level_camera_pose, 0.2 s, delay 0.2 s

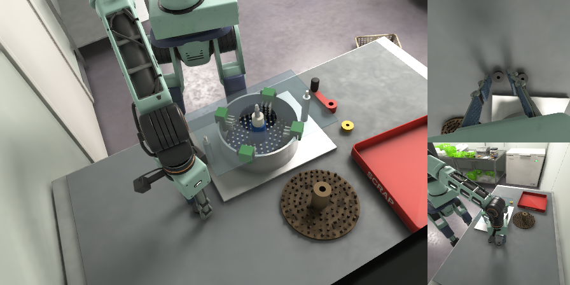R -139 690 346, 1 100 0, -67 0 74, 44. Base. Camera 1578, -12 80 59, 99 14 0
R465673336501600500433500574044 B500500500

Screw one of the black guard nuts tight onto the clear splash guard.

R465673336501600500433500574020
